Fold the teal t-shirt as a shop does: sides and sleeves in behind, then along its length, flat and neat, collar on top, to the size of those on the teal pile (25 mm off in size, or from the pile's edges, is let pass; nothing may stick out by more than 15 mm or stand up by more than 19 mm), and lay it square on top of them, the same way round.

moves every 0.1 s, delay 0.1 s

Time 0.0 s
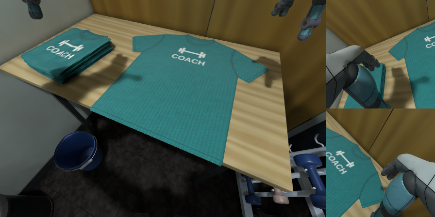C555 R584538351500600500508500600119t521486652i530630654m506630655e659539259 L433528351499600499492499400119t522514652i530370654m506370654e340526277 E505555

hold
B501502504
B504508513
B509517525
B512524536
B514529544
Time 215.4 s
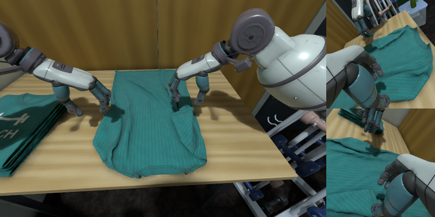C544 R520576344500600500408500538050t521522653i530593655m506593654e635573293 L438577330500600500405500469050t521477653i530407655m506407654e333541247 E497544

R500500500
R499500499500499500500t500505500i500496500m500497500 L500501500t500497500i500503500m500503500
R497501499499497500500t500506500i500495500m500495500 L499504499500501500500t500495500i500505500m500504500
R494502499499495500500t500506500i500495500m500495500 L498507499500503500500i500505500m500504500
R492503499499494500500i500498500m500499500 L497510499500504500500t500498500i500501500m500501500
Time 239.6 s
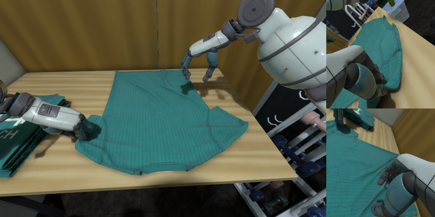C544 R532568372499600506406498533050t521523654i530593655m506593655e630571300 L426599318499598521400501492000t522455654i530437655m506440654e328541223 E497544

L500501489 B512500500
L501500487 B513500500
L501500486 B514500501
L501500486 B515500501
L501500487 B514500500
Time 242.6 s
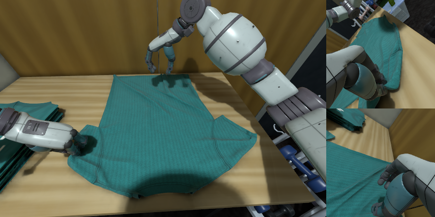C544 R491571391500600505404499527050t521523654i530593655m506593655e592569323 L426599305499598521400501492000t522455654i530437655m506440654e327537211 E497544

R461505518
R461505519501499500500
R461506519501498500500
R462506519501498500500
R462507519
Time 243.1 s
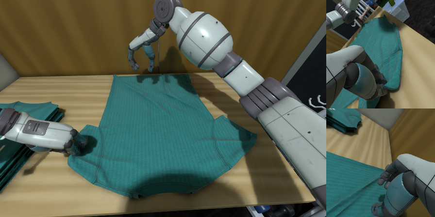C544 R470574401500600504403499524050t521523654i530593655m506593655e571565329 L426599305499598521400501492000t522455654i530437655m506440654e327537211 E497544

R461507520501499500500
R460508521500498500500
R459510522
R459512522500499500500e453484502
R461515521e452483500
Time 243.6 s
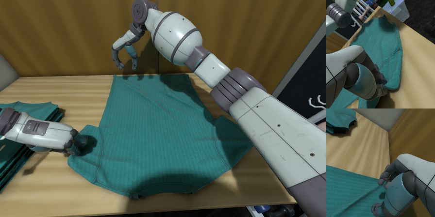C544 R448578412500600503402500521050t521523654i530593655m506593655e545558332 L426599305499598521400501492000t522455654i530437655m506440654e327537211 E497544

R464515520500499501500e454480498
R469517516e460478498
R475517514501500500500e465477497
R482516510501500500500e472483496
R489516507e478491497
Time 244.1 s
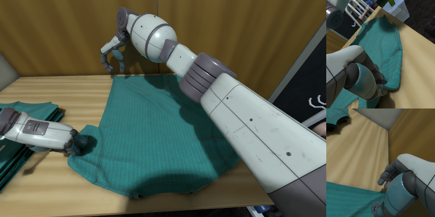C544 R431587421500600502402500520050t521523654i530593655m506593655e522546330 L426599305499598521400501492000t522455654i530437655m506440654e327537211 E497544

R494518504500500501500e488497498
R497518502e495500500
R498518501e499503500
R499515500e501503501
R500510500
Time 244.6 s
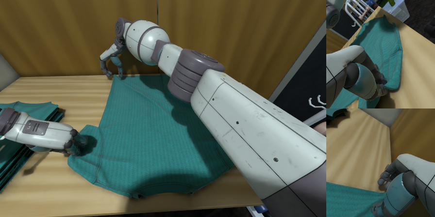C544 R428597423500600501402500520050t521523654i530593655m506593655e519546329 L426599305499598521400501492000t522455654i530437655m506440654e327537211 E497544

hold
hold
hold
R499501500
R499504501
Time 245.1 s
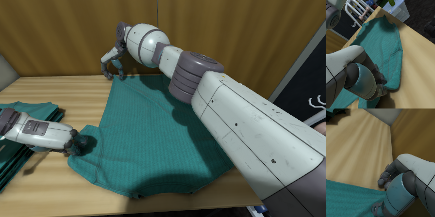C544 R428599423500600502402499520050t521523654i530593655m506593655e519547329 L426599305499598521400501492000t522455654i530437655m506440654e327537211 E497544

R499506502
R499507502
R499506502
R499504501
R500504500
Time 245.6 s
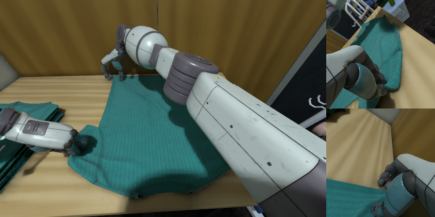C544 R427601424500600501402500520050t521522654i530593655m506593655e515547328 L426599305499598521400501492000t522455654i530437655m506440654e327537211 E497544

hold
R500503501500499500500
hold
hold
R500504501
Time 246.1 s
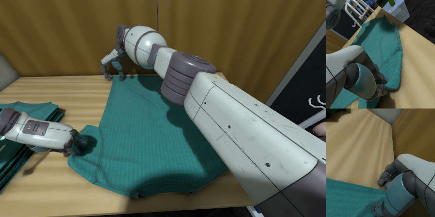C544 R427601424500600502402500519050t521522654i530593655m506593655e514546328 L426599305499598521400501492000t522455654i530437655m506440654e327537211 E497544

hold
Rt500501499
hold
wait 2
Ri500499500m500498500
Rt500504501i500496500m500495500
